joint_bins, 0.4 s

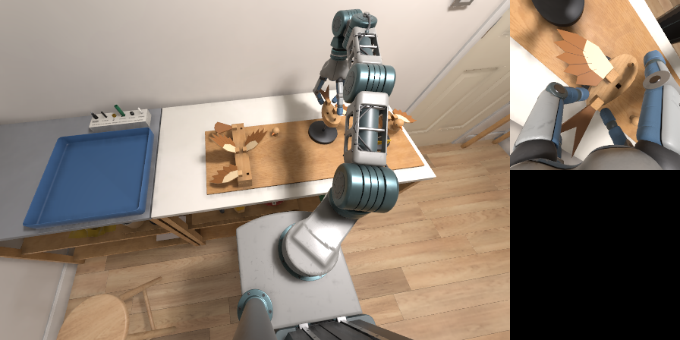R joints 52 -37 60 35 -20 100 -85, 612 -238 154, -26 0 -96, -1 100 1, 35, tips 0 -27 157, 109 0 150, 0 26 157, -109 0 150. Torso joints 583. Base. Head -8 61. Camera 5 154 737, 48 -7 -88, -14 -99 0

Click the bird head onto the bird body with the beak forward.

121 134 116 136 137 132 120 59 128 128 128 134 128 123 128 128 128 120 128 122 128 128 128 128 128 128
